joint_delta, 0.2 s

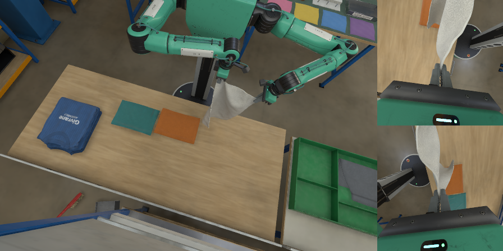R joints 98 4 -84 104 99 -94 10, 427 109 1327, 0 0 -100, 100 0 0, 4. L joints 70 83 -70 128 101 -78 -45, 423 331 1248, 2 -33 -94, -100 -2 -1, 3. Torso joints 892. Base. Camera 1034 64 2123, -38 -4 -93, -28 96 8

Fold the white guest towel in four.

R488485488493485511506502 L538494505498474411514502 T503 B500500500
